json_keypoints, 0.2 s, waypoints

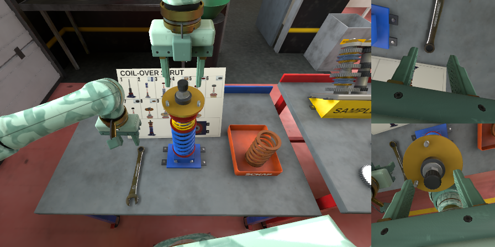R 453 -61 396, 0 0 -100, -17 -98 0, 60. L 462 126 162, 0 0 -100, 19 98 0, 45. Base. Head -10 53. Camera 150 -13 639, 59 -11 -80, -17 -98 0
{"right": {"points": [453.1, -60.8, 516.0, 460.3, -21.5, 396.0, 446.4, -100.3, 396.0]}, "left": {"points": [461.0, 125.8, 282.5, 467.7, 158.2, 162.6, 455.4, 94.1, 162.4]}, "base": [0.0, 0.0, 0.000], "head": [-0.176, 0.924]}

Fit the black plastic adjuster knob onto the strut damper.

{"right": {"points": [449.6, -71.1, 548.9, 457.4, -31.5, 429.0, 444.1, -110.4, 428.7]}, "left": {"points": [460.5, 124.8, 281.9, 467.0, 157.2, 162.0, 454.8, 93.1, 161.8]}, "base": [-0.2, 0.3, 0.001], "head": [-0.173, 0.926]}
